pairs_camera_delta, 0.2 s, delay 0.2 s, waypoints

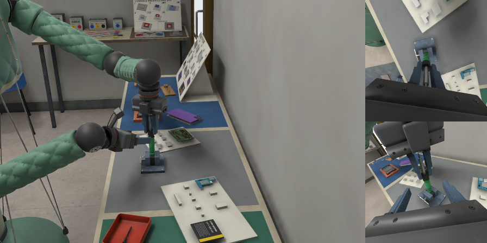R -150 51 1336, 57 2 82, 79 24 -56, 80. L -110 29 1383, 1 91 41, 93 14 -35, 22. Base. Camera 743, -2 -91 -42

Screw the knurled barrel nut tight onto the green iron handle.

R: position x=+0 y=+0 z=+0 rotation rx=-0.1 ry=+0.0 rz=-0.1 | L: position x=+0 y=+0 z=+1 rotation rx=+1.0 ry=+42.2 rz=+18.9 grip=-22 | base forward=-1 left=+0 turn_left=+0.0
